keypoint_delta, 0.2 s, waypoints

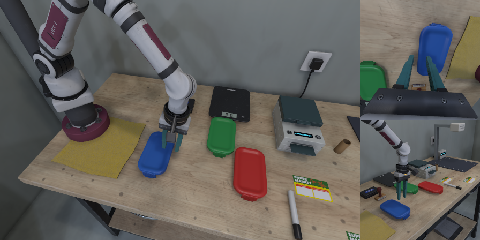R -33 496 366, -14 99 4, -96 -14 23, 32. Camera 567, -1 72 70, 100 1 0

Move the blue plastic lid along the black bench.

R498510502500499500500500500
